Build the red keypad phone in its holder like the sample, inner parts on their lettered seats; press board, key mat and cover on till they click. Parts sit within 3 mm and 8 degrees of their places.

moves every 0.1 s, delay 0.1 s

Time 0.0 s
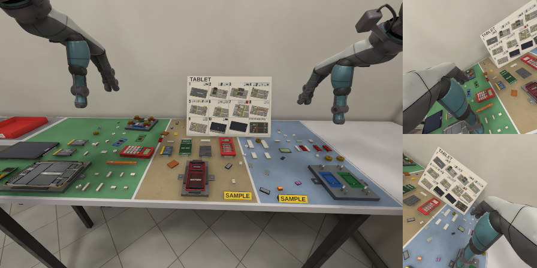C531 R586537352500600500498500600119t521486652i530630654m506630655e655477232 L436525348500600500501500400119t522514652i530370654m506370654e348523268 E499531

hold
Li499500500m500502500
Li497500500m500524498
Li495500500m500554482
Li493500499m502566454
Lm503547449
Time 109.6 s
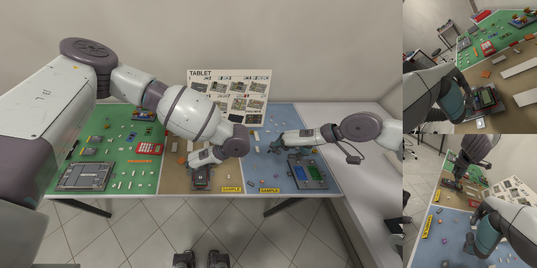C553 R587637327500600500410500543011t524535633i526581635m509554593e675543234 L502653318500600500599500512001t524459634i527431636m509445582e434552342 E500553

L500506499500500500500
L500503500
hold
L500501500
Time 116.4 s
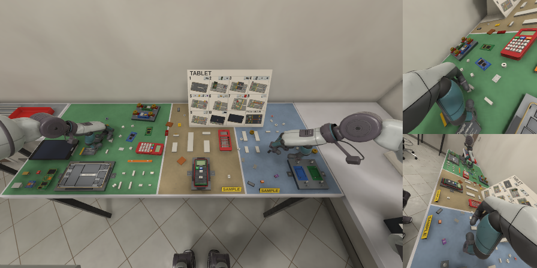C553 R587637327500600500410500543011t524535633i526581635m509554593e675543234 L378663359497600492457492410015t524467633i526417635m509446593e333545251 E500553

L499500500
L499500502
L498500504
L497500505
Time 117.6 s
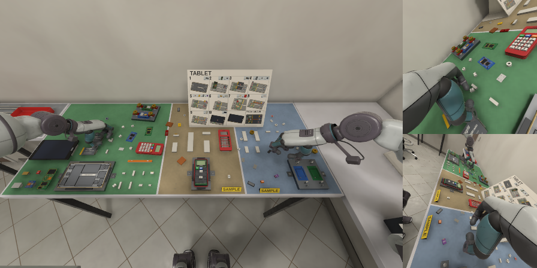C553 R587637327500600500410500543011t524535633i526581635m509554593e675543234 L376661363497600492457492410015t524467633i526417635m509446593e333545252 E500553

L500485515505500498500
L499491514504500498500
L500495510503500498500
L500497506
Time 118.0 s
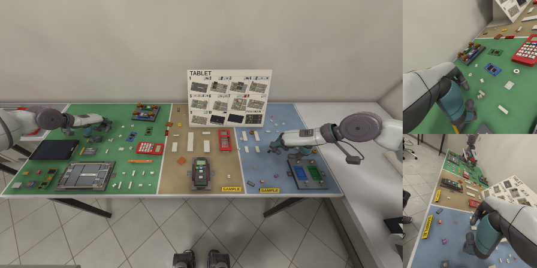C553 R587637327500600500410500543011t524535633i526581635m509554593e675543235 L376655368499600498457498410015t524467633i526417635m509446593e333545252 E500553

L500498504502500499500
hold
hold
hold
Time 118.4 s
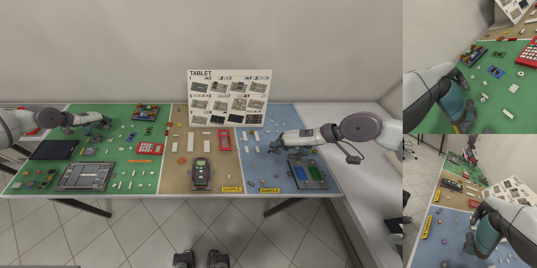C553 R587637328500600500410500543011t524535633i526581635m509554593e675543235 L376655370500600500457500410015t524467633i526417635m509446593e333545252 E500553

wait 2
L501503495498500501500
L502506488497500501500
L503509482496500502500
L503510479496500502500
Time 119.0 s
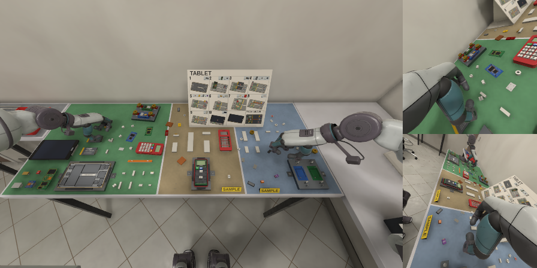C553 R587637327500600500410500543011t524535633i526581635m509554593e675543234 L376656367499600498457498410015t524467633i526417635m509446593e333545251 E500553

L503511481496500502500
L502512487497500502500
L502509494498500501500
L501505499
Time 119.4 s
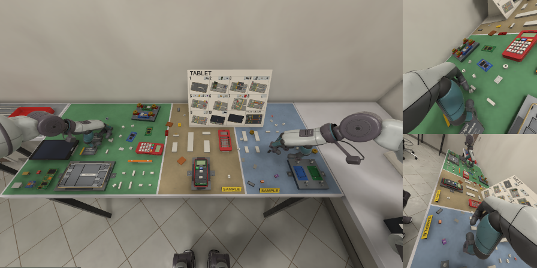C553 R587637328500600500410500543011t524535633i526581635m509554593e675543235 L377660360496600493457492410015t524467633i526417635m509446593e333546250 E500553

L500502500
hold
hold
hold
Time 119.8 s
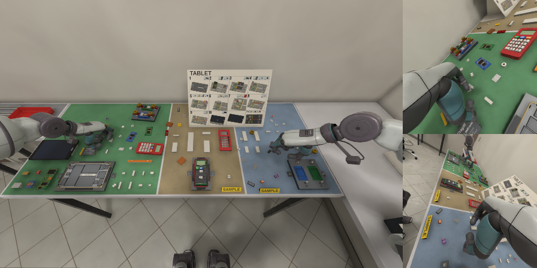C553 R587637327500600500410500543011t524535633i526581635m509554593e675543234 L377662359496600492457491410015t524467633i526417635m509446593e333546250 E500553

hold
hold
L500501501
hold
L500501500
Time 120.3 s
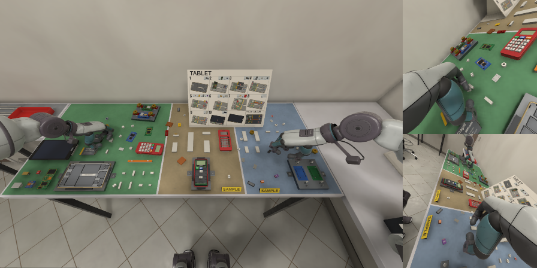C553 R587637327500600500410500543011t524535633i526581635m509554593e675543234 L377662359496600492457491410015t524467633i526417635m509446593e333546250 E500553

L500501500
L500502500
hold
L500501499
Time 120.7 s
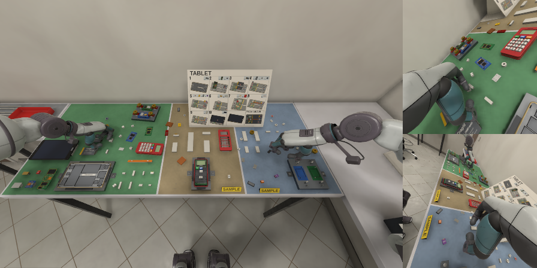C553 R587637328500600500410500543011t524535633i526581635m509554593e675543234 L377663359496600492457491410015t524467633i526417635m509446593e333546250 E500553

L500501499
hold
L500502500
hold
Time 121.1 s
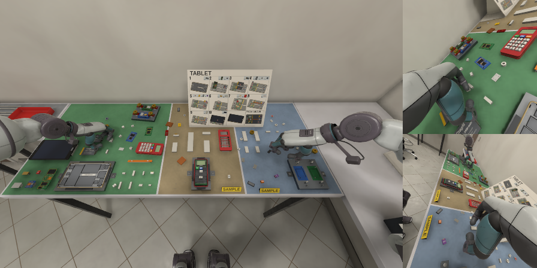C553 R587637327500600500410500543011t524535633i526581635m509554593e675543234 L377663359496600492457491410015t524467633i526417635m509446593e333546250 E500553

hold
L500501500
L500502500i500500501
L500500500
hold
Li500499501
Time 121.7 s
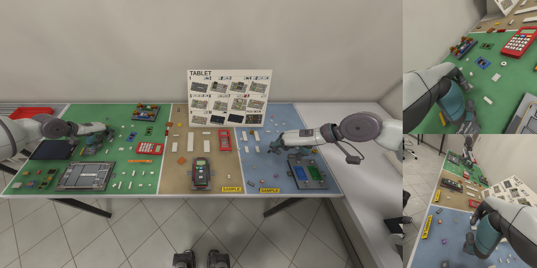C553 R587637328500600500410500543011t524535633i526581635m509554593e675543235 L377663359496600492457491410015t524467633i526417635m509446593e333546251 E500553

hold
hold
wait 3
L499501502
L497501504
